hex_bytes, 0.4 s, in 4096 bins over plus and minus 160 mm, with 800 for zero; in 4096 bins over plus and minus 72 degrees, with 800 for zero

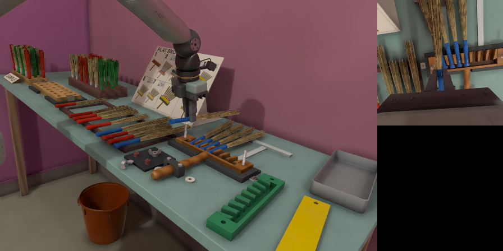R 26 267 816, 12 99 12, 66 0 -75, 12. Camera 373, 3 34 94, 100 -8 0

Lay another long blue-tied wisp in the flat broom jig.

A57C128E97FE7F5814FEF
